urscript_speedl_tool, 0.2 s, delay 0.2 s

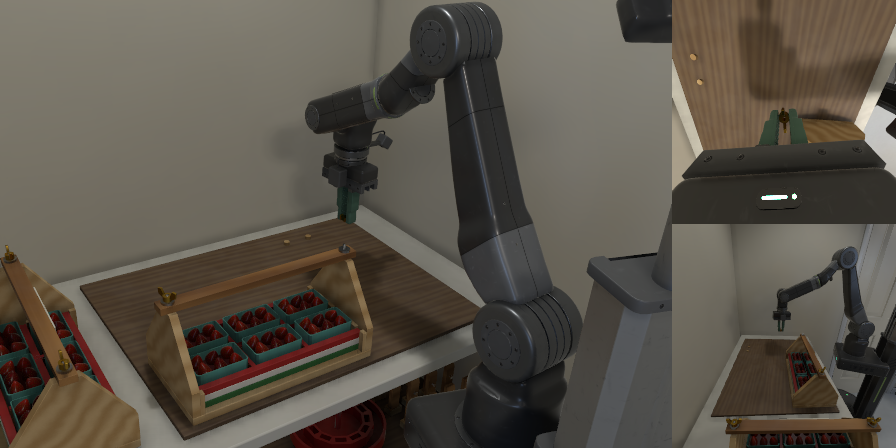R 56 648 1325, -1 100 1, 70 1 -72, 14. Base. Camera 834, 2 45 89, 100 -5 0

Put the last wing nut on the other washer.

speedl(in_tool([-0.176, 0.155, -0.073, 0.03, 0.03, -0.12]), a=5)
rq_move(238)
set_base([0.000, 0.000, 0.00])
